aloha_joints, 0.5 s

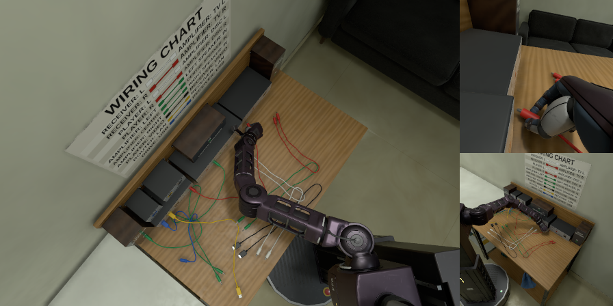R joints 78 25 128 72 38 20 -69, 269 -663 23, 20 -46 -87, -92 -40 0, 1, tips 13 29 104, 13 50 105, 5 36 56, -8 33 51, -18 33 46. Torso joints 641. Base. Camera 410 -252 1240, -3 -24 -97, -99 14 0
[1.365, 0.442, 2.226, 1.252, 0.656, 0.342, -1.204, 0.02, 0.013, 0.029, 0.104, 0.013, 0.050, 0.105, 0.005, 0.036, 0.056, -0.008, 0.033, 0.051, -0.018, 0.033, 0.046, 0.641, 0.000, 0.000, 0.000]

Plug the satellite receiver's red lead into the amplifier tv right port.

[1.422, 0.438, 2.212, 1.302, 0.643, 0.331, -1.233, 0.00, 0.014, 0.037, 0.102, 0.014, 0.043, 0.103, 0.005, 0.038, 0.054, -0.008, 0.034, 0.048, -0.018, 0.034, 0.044, 0.641, 0.000, 0.000, 0.000]
